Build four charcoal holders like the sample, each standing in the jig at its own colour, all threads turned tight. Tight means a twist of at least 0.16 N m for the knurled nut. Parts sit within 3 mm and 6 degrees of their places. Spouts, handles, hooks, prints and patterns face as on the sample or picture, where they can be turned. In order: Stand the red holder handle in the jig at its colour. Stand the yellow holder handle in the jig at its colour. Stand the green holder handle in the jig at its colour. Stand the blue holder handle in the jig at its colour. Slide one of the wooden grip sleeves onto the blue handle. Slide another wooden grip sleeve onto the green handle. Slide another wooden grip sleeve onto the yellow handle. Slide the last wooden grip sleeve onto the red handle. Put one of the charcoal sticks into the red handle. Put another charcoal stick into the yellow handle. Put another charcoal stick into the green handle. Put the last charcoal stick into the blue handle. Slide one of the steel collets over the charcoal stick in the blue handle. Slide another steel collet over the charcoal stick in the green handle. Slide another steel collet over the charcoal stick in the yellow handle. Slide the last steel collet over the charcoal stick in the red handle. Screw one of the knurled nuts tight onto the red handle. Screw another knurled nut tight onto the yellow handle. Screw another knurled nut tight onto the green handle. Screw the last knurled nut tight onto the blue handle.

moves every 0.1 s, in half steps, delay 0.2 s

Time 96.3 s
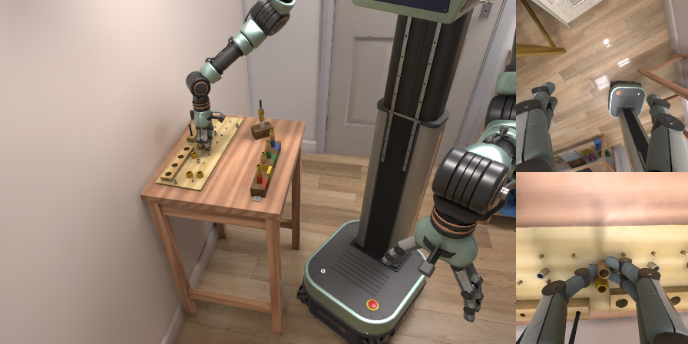C541 R439708530499600497475497403011t500486647i512513648m488515647e501604554 L563650341500600500427500568126t500575645i512426647m488426647e614609400

R501496501
R503484500t500505498
R506472497
R519462482500496500500
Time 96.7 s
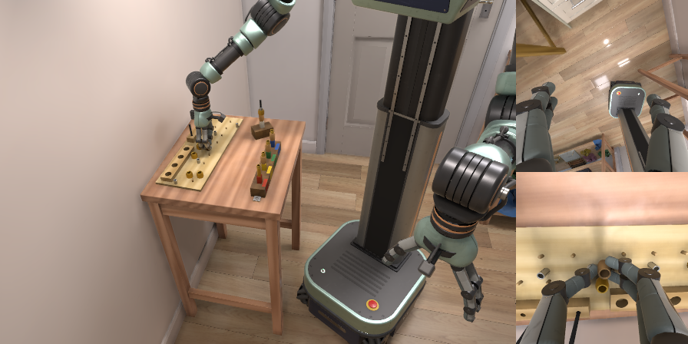C541 R439708530499600497475497403010t500486646i512513647m488515647e501604554 L563650341500600500427500568126t500575645i512426647m488426647e614609400

R536456462500490500500
R553454445500486500500
R564452431500484500500
R569454424499484499500
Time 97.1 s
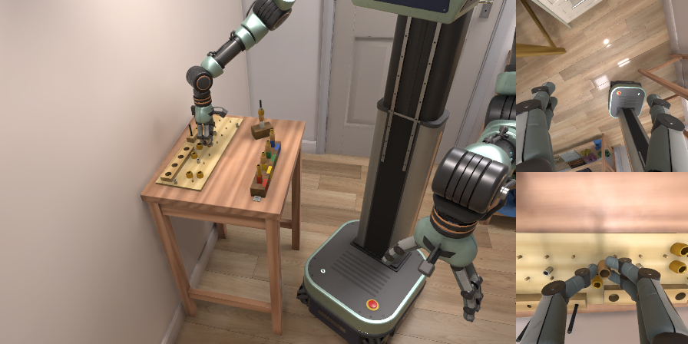C541 R442701526499600497479497402010t500486646i512513647m488515647e503602560 L563650341500600500427500568126t500575645i512426647m488426647e614609400

R569456424499482499500
R570458423500482500500
R569460421500482500500
R569462424499482499500
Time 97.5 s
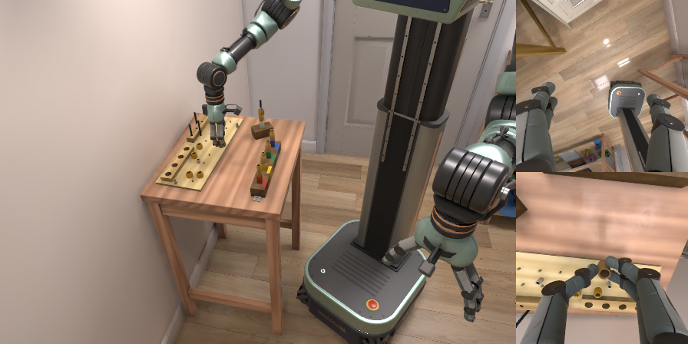C541 R456691510500600497491497400010t500486646i512513647m488515647e510604563 L563650341500600500427500568126t500575645i512426647m488426647e614609400

R569464424499482499500
R569466424500482500500
R567468423500484500500
R563476430500486500500
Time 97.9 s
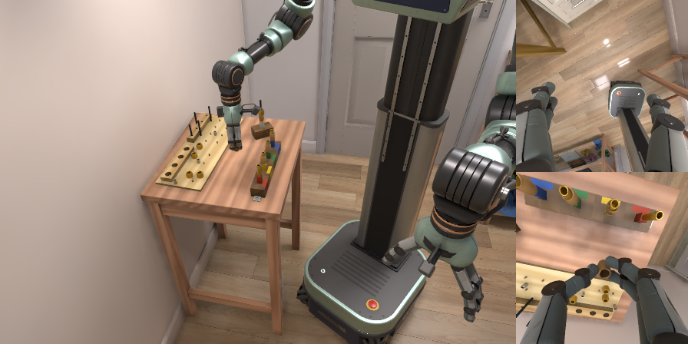C541 R471683493500600496505496400010t500486646i512513647m488515647e521611556 L563650341500600500427500568126t500575645i512426647m488426647e614609400

R554484441500486500500
R537494461500490500500
R521502479499494499500
R510504493 L500498503
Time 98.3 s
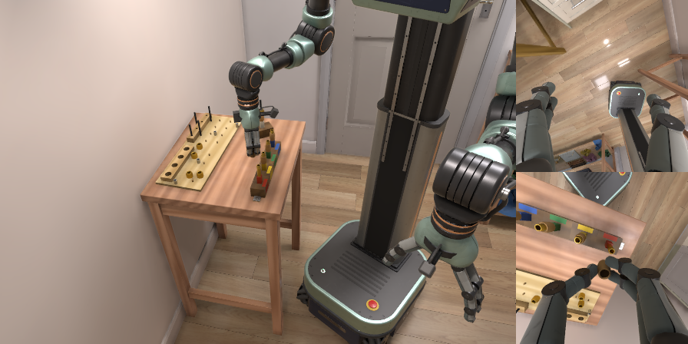C541 R484678478500600497516497401010t500486646i512513647m488515647e536619540 L564650341500600500427500568126t500575645i512426647m488426647e614609400

hold
R500500503500500500500
hold
R501502501
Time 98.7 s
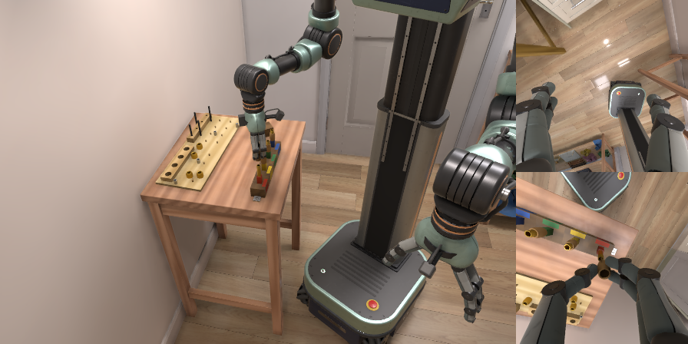C541 R487678474501600496519496402010t500486646i512513647m488515647e540619536 L564650341500600500427500568126t500575645i512426647m488426647e614609400

R501514504
R501526507
R503526506497500500500
R500524503
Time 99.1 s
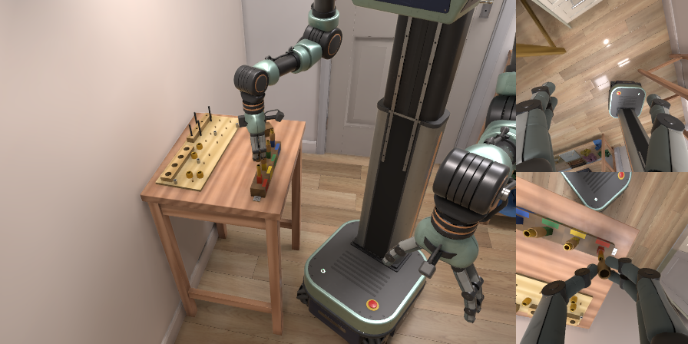C541 R487680474501600496519496402010t500486646i512513647m488515647e540619536 L564650341500600500427500568126t500575645i512426647m488426647e614609400

R500524503
R501528501
R500534500
R500536500
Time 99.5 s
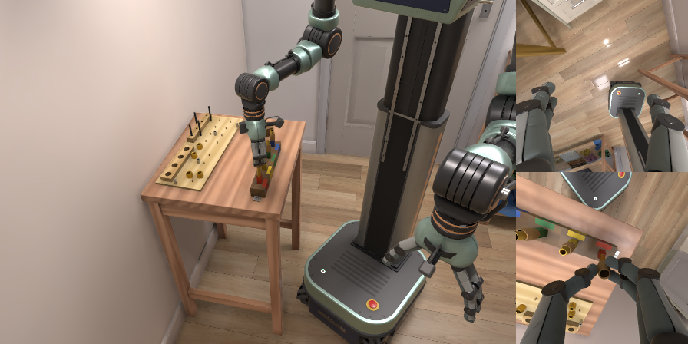C541 R487686475501600495519495402010t500486646i512513647m488515647e540619537 L564650341500600500427500568126t500575645i512426647m488426647e614609400

R501530501
R503520503
R501510501
R501502501
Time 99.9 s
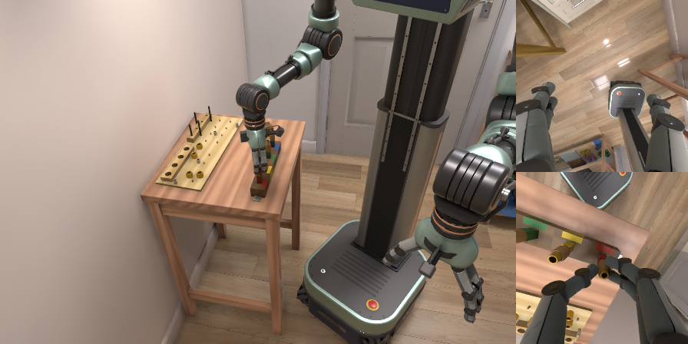C541 R487693475501600495519495402010t500486646i512513647m488515647e540620535 L564650341500600500427500568126t500575645i512426647m488426647e614609400

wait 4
R500500503
hold
hold
hold
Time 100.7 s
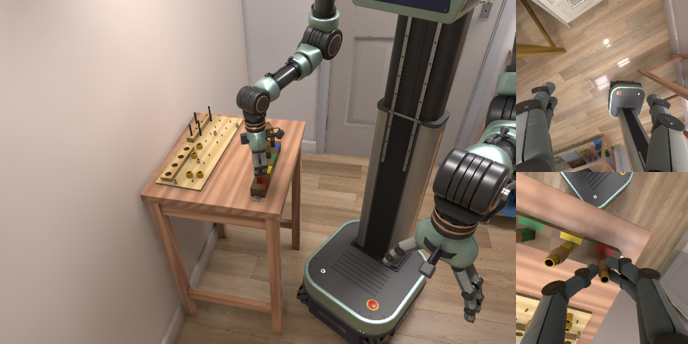C541 R487695475501600495519495402010t500486646i512513647m488515647e540620535 L564650341500600500427500568126t500575645i512426647m488426647e614609400

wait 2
R500498503t500503499m500497499
R500496503t500501500i500499500m500499500
R501496501t500499500i500501500m500501500
R501492501t500498500i500502500m500502500
R501482501t500497500i500503500m500503500
R500470503t500496500i500504500m500504500
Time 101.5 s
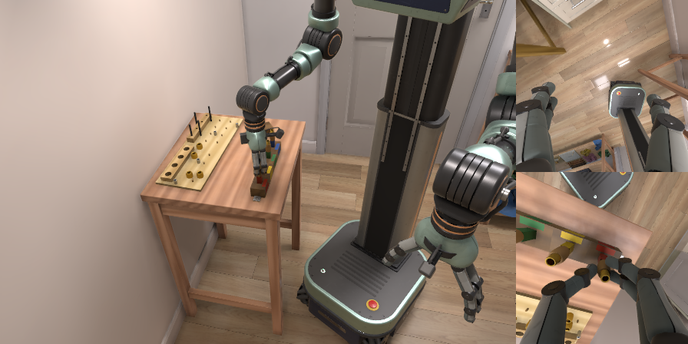C541 R487694475501600495519495402012t500485646i512513647m488515647e539619535 L564650341500600500427500568126t500575645i512426647m488426647e614609400

R499456504t500495500i500506500m500505500
R493446510500502500500m500502500
R474450531500510500500t500498499
R456462552501516499500i500501499
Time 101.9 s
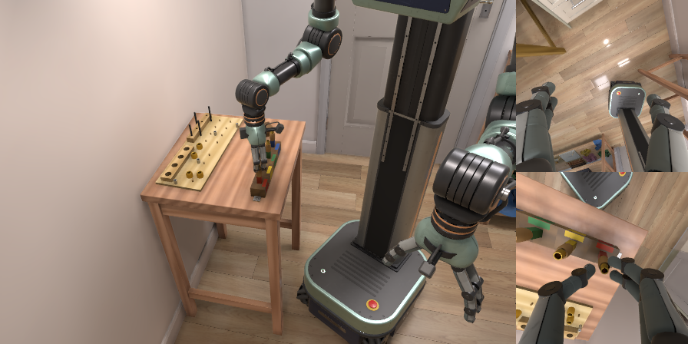C541 R487690475501600495519495402019t500482646i512517647m488519647e539619537 L564650341500600500427500568126t500575645i512426647m488426647e614609400

R440474567501520499500
R430482577500524500500
R426488581500526500500
R429492578500524500500
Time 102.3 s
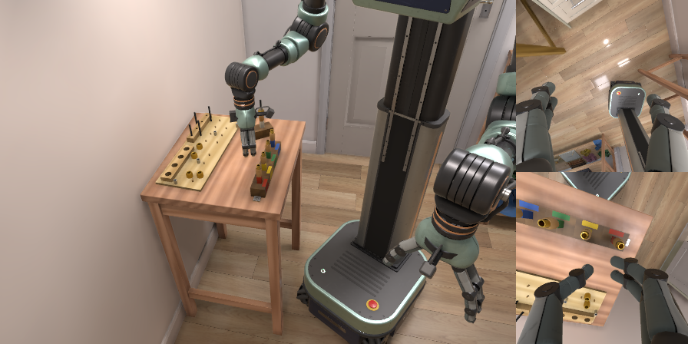C541 R478680485501600496509496400024t500479645i512520647m488520647e528615549 L564650341500600500427500568126t500575645i512426647m488426647e614609400

R429494578500524500500
R429498578500524500500
R430500577500524500500
R431502579500524500500
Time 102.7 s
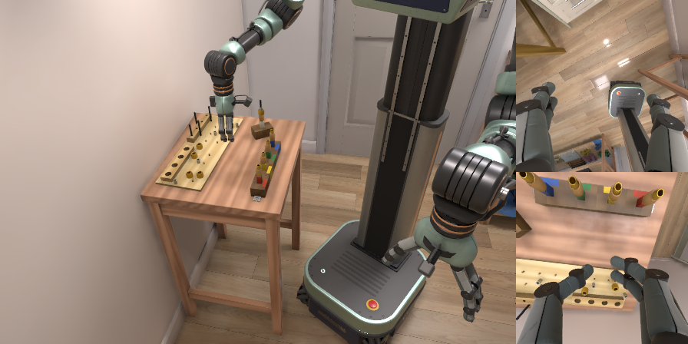C541 R462678502500600496490496401024t500479645i512520646m488520647e510602566 L563650341500600500427500568126t500575645i512426647m488426647e614609400

R430504580500524503500
R430508580500524503500
R430512580500524500500
R430514577500524500500
